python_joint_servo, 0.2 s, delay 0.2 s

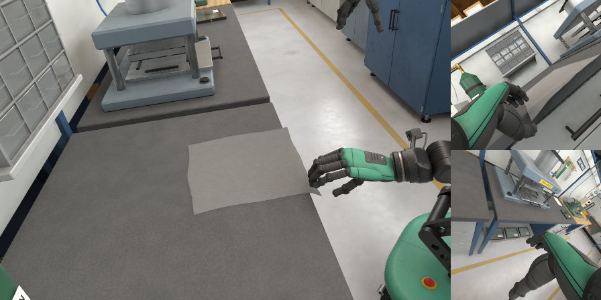R joints 103 19 -79 113 -116 101 -92, 429 48 379, 0 0 -100, 100 0 0, 96, tips 15 -12 123, 21 106 124, 4 106 125, -13 107 122, -28 104 102. L joints -49 3 47 135 46 -12 -7, 282 516 197, 59 30 -75, -66 -36 -66, 50, tips 14 -14 124, 21 -80 125, 4 -79 125, -13 -80 122, -28 -82 110. Torso joints 255. Camera 14 1053 706, 60 -57 -56, -75 -65 -14
right.servo_j([1.802, 0.338, -1.373, 1.973, -2.028, 1.764, -1.601])
right.gripper.move(0.096)
right.move_thumb(0.015, -0.012, 0.123)
right.move_index(0.021, 0.106, 0.124)
right.move_middle(0.004, 0.106, 0.125)
right.move_ring(-0.013, 0.107, 0.122)
right.move_little(-0.028, 0.104, 0.102)
left.servo_j([-0.859, 0.048, 0.826, 2.349, 0.809, -0.213, -0.115])
left.gripper.move(0.050)
left.move_thumb(0.014, -0.014, 0.124)
left.move_index(0.021, -0.080, 0.125)
left.move_middle(0.004, -0.079, 0.125)
left.move_ring(-0.013, -0.080, 0.122)
left.move_little(-0.028, -0.082, 0.110)
torso.move(0.255)

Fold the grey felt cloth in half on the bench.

right.servo_j([1.802, 0.339, -1.373, 1.974, -2.029, 1.763, -1.601])
left.servo_j([-0.917, 0.211, 0.677, 2.166, 0.841, 0.196, -0.146])
left.gripper.move(0.051)
left.move_index(0.021, -0.079, 0.125)
